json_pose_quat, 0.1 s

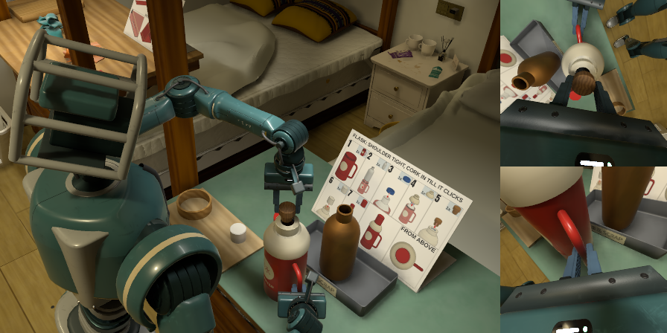R 405 -185 108, 57 64 -51, 75 -67 0, 12. L 435 -95 312, 0 -1 -100, -73 69 -1, 39. Base. Camera -194 -727 1156, 49 60 -63, 77 -63 0
{"right": {"position": [0.405, -0.185, 0.108], "rotation": [0.201, -0.793, -0.355, -0.453], "gripper": 0.012}, "left": {"position": [0.435, -0.095, 0.312], "rotation": [0.002, 0.397, -0.918, 0.006], "gripper": 0.039}, "base": [0.000, 0.000, 0.000]}

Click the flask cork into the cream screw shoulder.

{"right": {"rotation": [0.200, -0.791, -0.356, -0.455], "gripper": 0.000}, "left": {"position": [0.436, -0.096, 0.310], "gripper": 0.030}}
